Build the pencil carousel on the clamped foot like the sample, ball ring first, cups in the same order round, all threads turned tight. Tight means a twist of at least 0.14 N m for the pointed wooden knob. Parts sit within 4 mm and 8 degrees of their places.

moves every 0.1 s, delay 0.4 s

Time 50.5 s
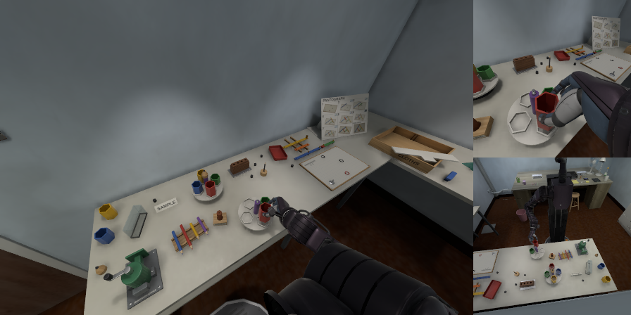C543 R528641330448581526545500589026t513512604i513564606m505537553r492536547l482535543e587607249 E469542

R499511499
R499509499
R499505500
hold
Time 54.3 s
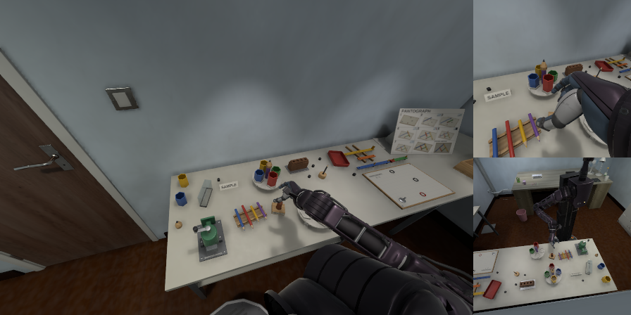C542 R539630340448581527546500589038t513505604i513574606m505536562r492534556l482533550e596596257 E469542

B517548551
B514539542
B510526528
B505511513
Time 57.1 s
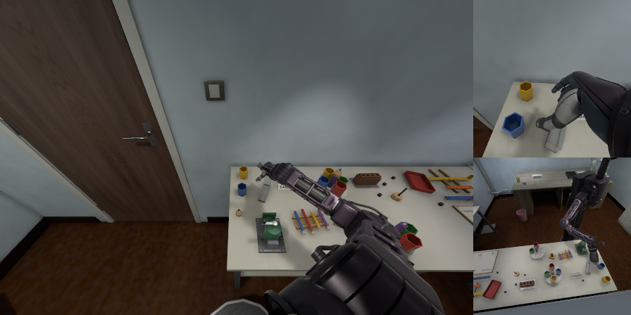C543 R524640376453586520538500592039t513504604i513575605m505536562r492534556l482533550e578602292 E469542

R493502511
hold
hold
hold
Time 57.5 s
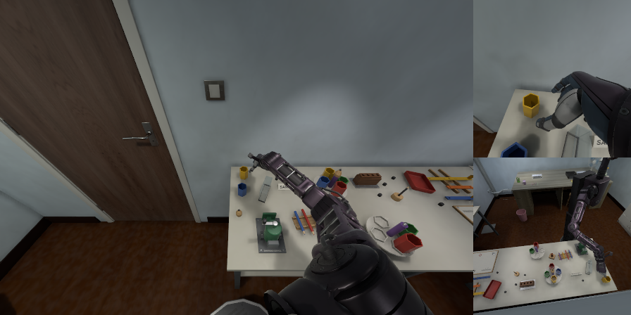C543 R518645392455588516535501594039t513504604i513575605m505536562r492534556l482533550e562603304 E469542

hold
hold
hold
R500500499
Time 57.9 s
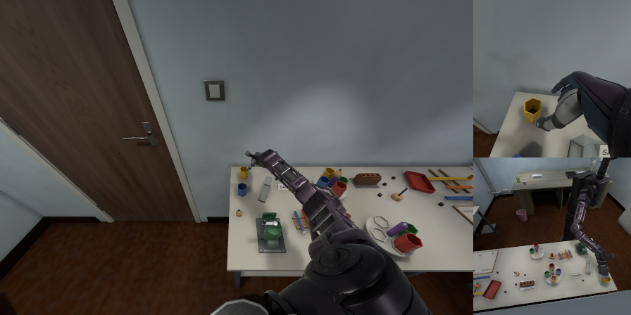C543 R516646396456588516533500594039t513504604i513575605m505536562r492534556l482533550e559603307 E469542

R501500498
hold
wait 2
R495509505
R490520510500499500500
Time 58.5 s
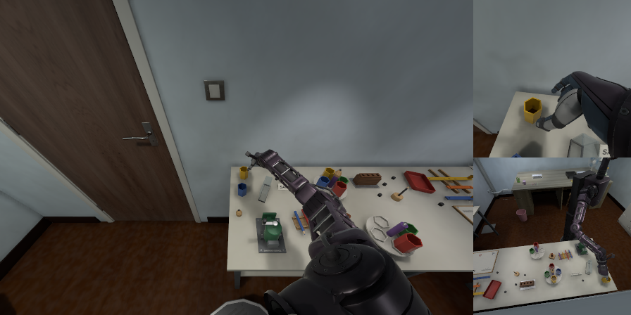C543 R516646396456588516533500594039t513504604i513575605m505536562r492534556l482533550e559603307 E469542

R487528512500498500500
R486530511
R487527508
R489521504
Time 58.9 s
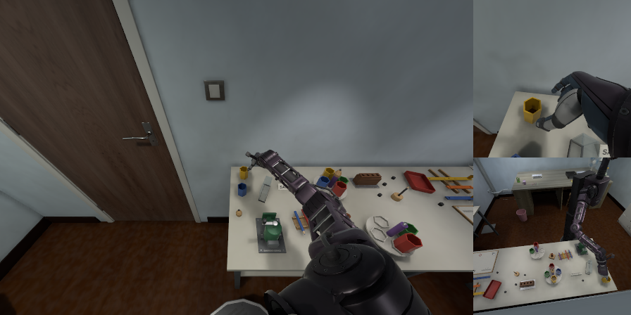C543 R516646397456588516534500594039t513504604i513575605m505536562r492534556l482533550e557603307 E469542

R493511501
hold
R500499499500500500500
hold
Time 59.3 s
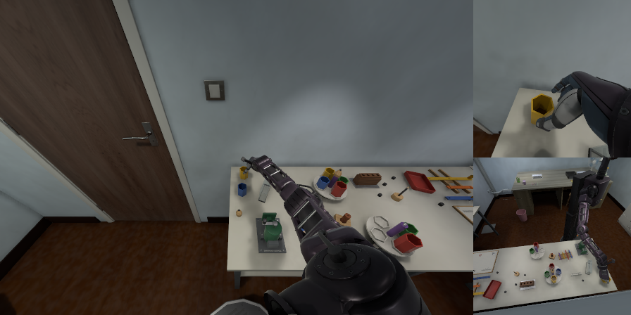C543 R511659402455588515532500595039t513504604i513575605m505536562r492534556l482533550e545604311 E469542

hold
hold
Rt500512500i500489500
R500499499
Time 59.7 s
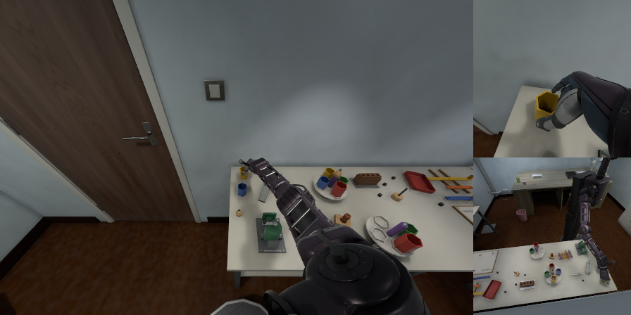C543 R509663402455588515532500595039t513504604i513575605m505536562r492534556l482533550e541604312 E469542

Rt500511500i500489500
Rt500502500i500498500
Rt500506499i501494499m500500499r500500498l500500499
Rt501510498i502489498m500500497l500500498
Rt501511498i501489498r500500497
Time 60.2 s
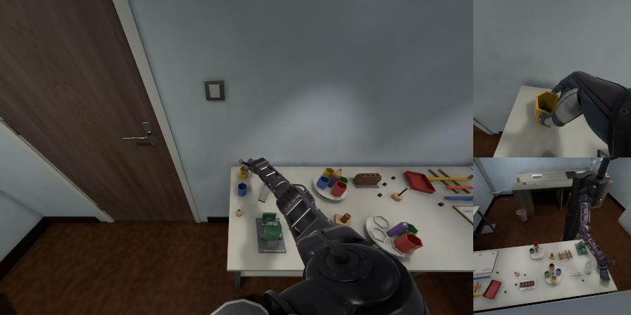C543 R509663403455588515532500595026t513513604i512567606m505536562r492534556l482533550e541604312 E469542

Rt501513498i501487498m500500497l500500498
Rm500500497r500500498l500500498
R500497498r500500498
R500490498i501488498m500500497r500500498l501500498
R500480497
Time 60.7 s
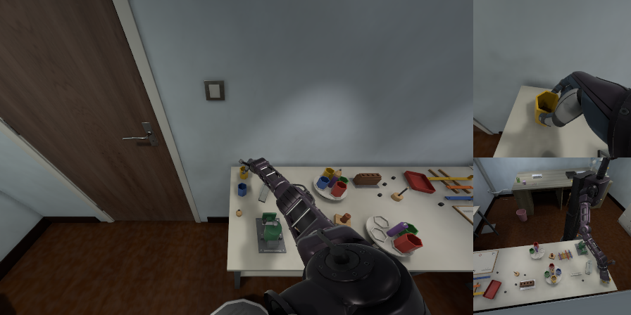C543 R509663403455588515532500595025t513513604i513565605m505536560r492534554l482533548e541604312 E469542

R501468491m500500497r500500498l500501498
R502460484
R502456480e536495491
R502456477m500501499r500501498l500501498
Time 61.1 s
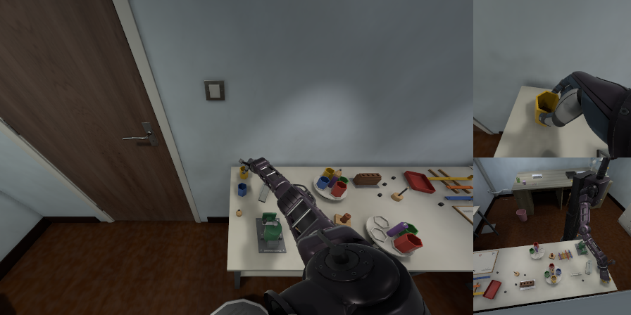C543 R509661402455588514532500595025t513513604i513565605m505537557r492533551l482533546e542604312 E469542

R502458477
R502460479
R501468483
R501478488r499501499
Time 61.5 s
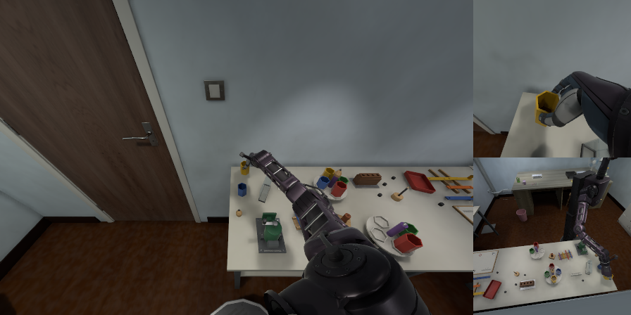C543 R510646397455588515532500595025t513513604i513565605m505537554r492533549l482534544e554604308 E469542

R500489493
hold
R499499499
hold
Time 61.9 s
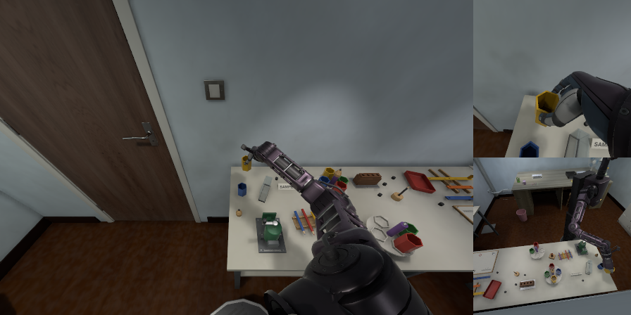C543 R511631390456588515532500595025t513513604i513565605m505537553r492534548l482535543e564600306 E469542

B500500499
B500500492
B500500480
B499500466
B499500453
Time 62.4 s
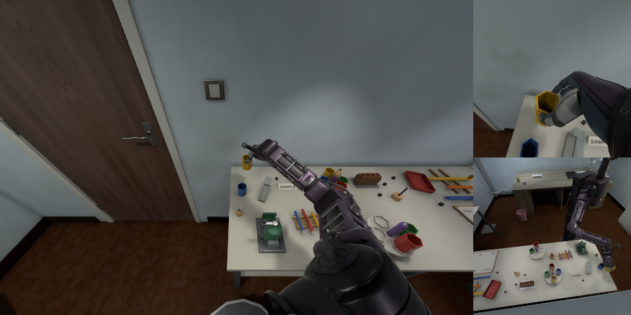C543 R511627388455588515532500595025t513513604i513565605m505537553r491535547l482535543e566599306 E469542

B499500441
B500500434
B499500429
B499500429
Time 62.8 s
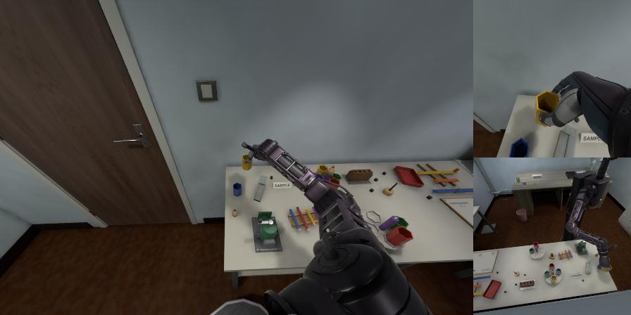C543 R511627388455588515532500595025t513513604i513565605m505537553r491535547l482535543e566599306 E469542

B499501429
B499501434
B499500441
B500500452
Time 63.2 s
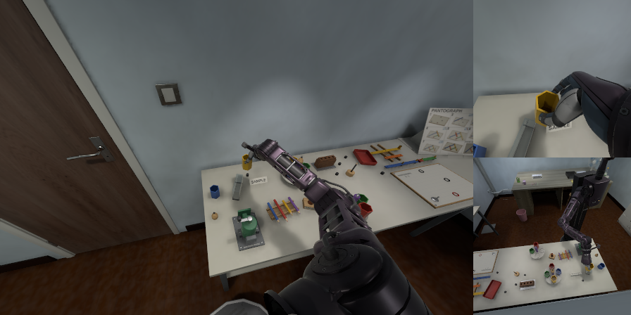C543 R511627388455588515532500595025t513513604i513565605m505537553r491535547l482535543e568599304 E469542

B500500464
B500500478
B500500492
hold
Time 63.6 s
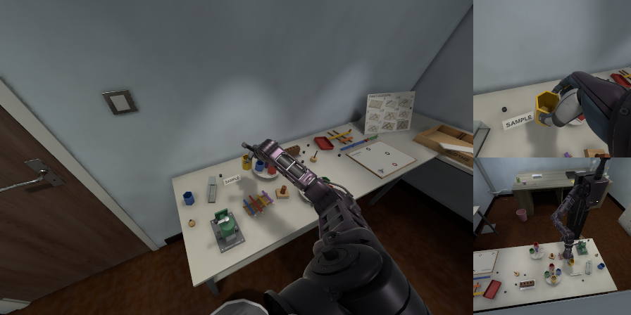C543 R511627388455588515532500595025t513513604i513565605m505537553r491535547l482535543e566599306 E469542

hold
hold
hold
R510499499500501500500
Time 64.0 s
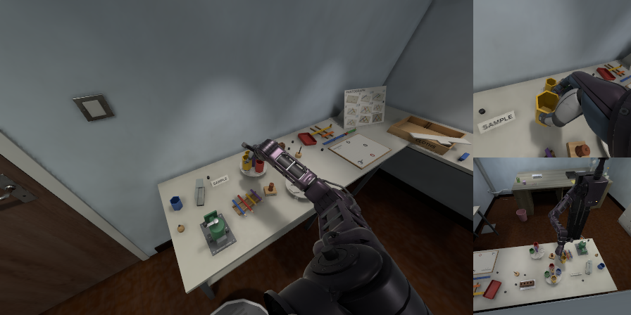C543 R511627388455588515532500595025t513513604i513565605m505537553r491535547l482535543e565599306 E469542

R523499500
R537499500500502500500
R547500500500503500500
R552499500500504500500
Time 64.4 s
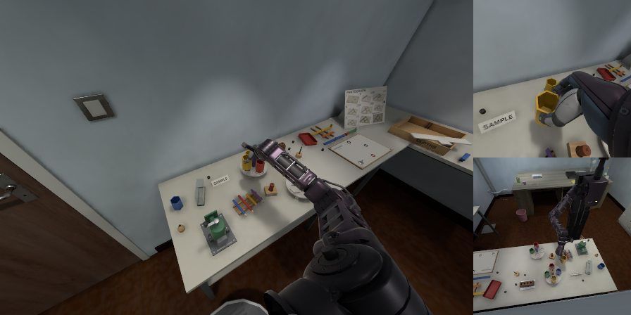C543 R511627388455588515532500595025t513513604i513565605m505537553r491535547l482535543e566599306 E469542

R552499501500504500500
R552499501500504499500
R553500501500504499500
R552500501500504500500
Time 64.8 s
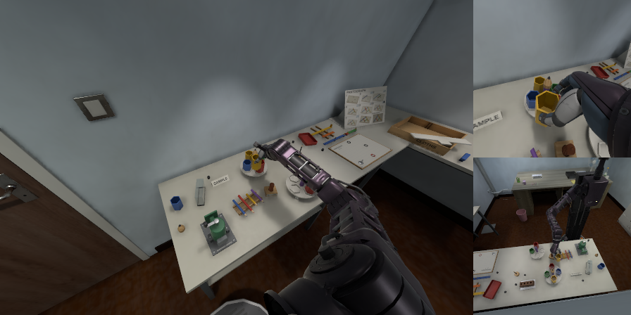C543 R525627388456588516534500594025t513513604i513565605m505537553r491535547l482535543e574595302 E469542

R552499501500504500500e518477490
R551499501500503499500
R549499501501503499500
R539500500501503499500
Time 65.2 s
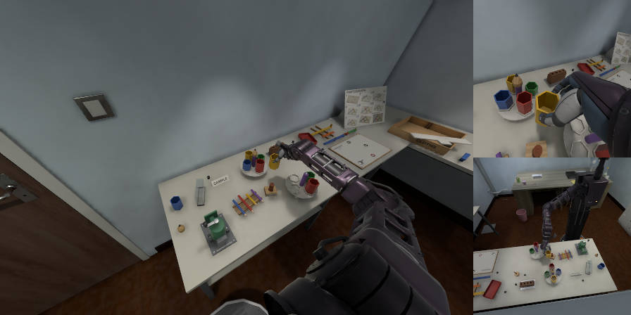C543 R548627389457588518540501592025t513513604i513565605m505537553r491535547l482535543e585587297 E469542

R526500499500502500500
R513499499
R504499500500501499500
hold
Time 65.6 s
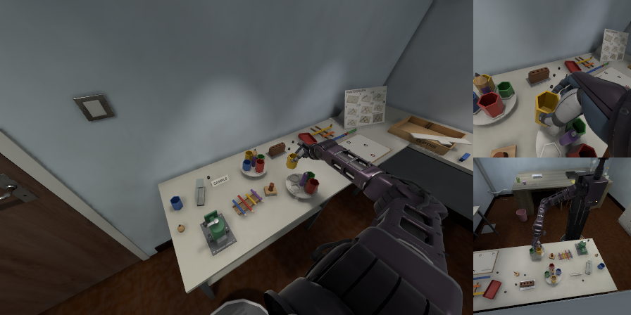C543 R570627390458588521544500590025t513513604i513565605m505537553r491535547l482535543e591579294 E469542

hold
hold
hold
hold
